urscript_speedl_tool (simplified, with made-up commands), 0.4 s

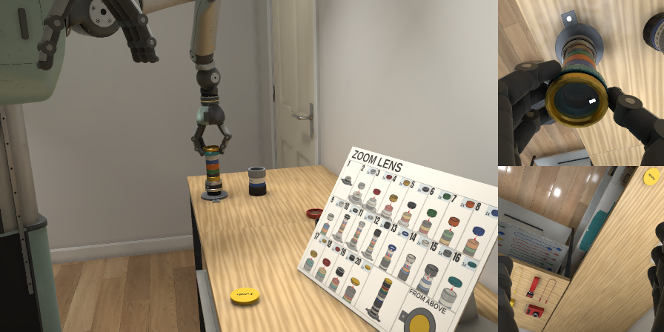R -215 15 752, 0 100 0, 77 0 64, 126, tips 0 -75 145, 23 74 147, 0 74 147, -23 74 147. L -135 351 1653, -1 100 0, 98 1 -22, 50, tips 0 31 144, 23 -26 146, 0 -37 147, -23 -29 146. Base. Camera 1363, -1 24 97, 100 5 0

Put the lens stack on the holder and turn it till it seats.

right: speedl(in_tool([0.000, 0.000, 0.000, 0.00, 0.00, 0.00]), a=5)
right: rq_move(0)
right: set_thumb([0.000, 0.000, 0.000])
right: set_index([0.000, 0.000, 0.000])
right: set_middle([0.000, 0.000, 0.000])
right: set_ring([0.000, 0.000, 0.000])
left: speedl(in_tool([0.004, -0.001, 0.000, 0.01, 0.01, -1.36]), a=5)
left: rq_move(184)
left: set_thumb([0.000, 0.000, 0.000])
left: set_index([0.000, 0.000, 0.000])
left: set_middle([0.000, 0.000, 0.000])
left: set_ring([0.000, 0.000, 0.000])
set_base([0.000, 0.000, 0.000])
